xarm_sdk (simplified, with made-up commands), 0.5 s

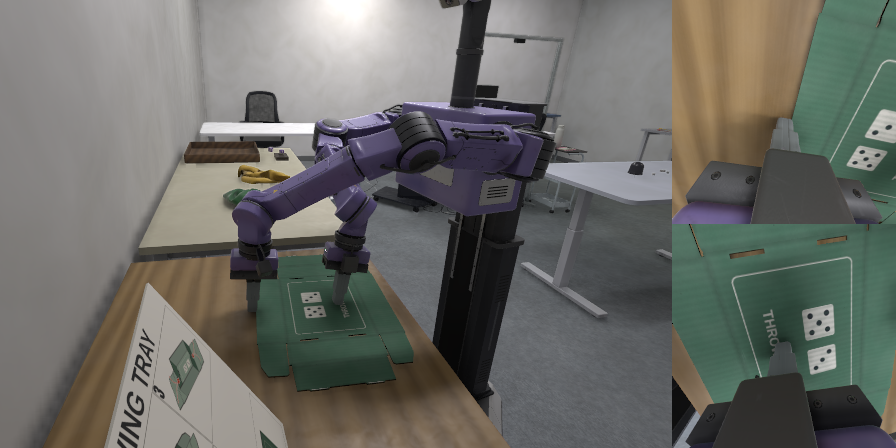R 458 155 16, 19 8 -98, 96 -22 17, 0. L 644 115 17, 7 -1 -100, -98 21 -7, 0. Base. Camera 789 847 495, -39 -85 -36, -91 40 4
right.set_servo_cartesian([458.0, 155.5, 16.3, 170.1, -6.9, 78.6])
right.set_gripper_position(0)
left.set_servo_cartesian([644.1, 115.4, 16.7, -175.7, 0.1, -102.1])
left.set_gripper_position(0)
base.move(0.0, 0.0, 0.0)

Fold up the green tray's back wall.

right.set_servo_cartesian([461.7, 154.5, 5.2, 169.8, -7.0, 78.6])
left.set_servo_cartesian([618.4, 121.9, 53.5, -179.2, 0.0, -102.2])
base.move(0.1, 0.0, 0.0)
